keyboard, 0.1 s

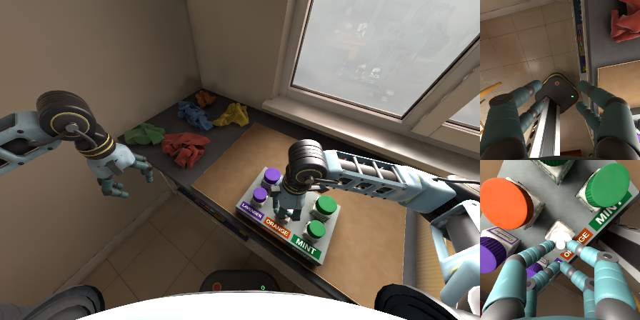R 127 466 192, -1 100 0, 7 0 -100, 16, tips 19 -15 131, 19 18 131, -19 6 130, -19 -6 130. L -296 388 234, 0 100 0, 73 -1 68, 51, tips 19 34 131, 19 -34 131, -19 -34 131, -19 34 131. Base. Head 0 51. Camera 581, 0 78 63, 100 0 0

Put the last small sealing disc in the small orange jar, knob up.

R> a1 f1 x15
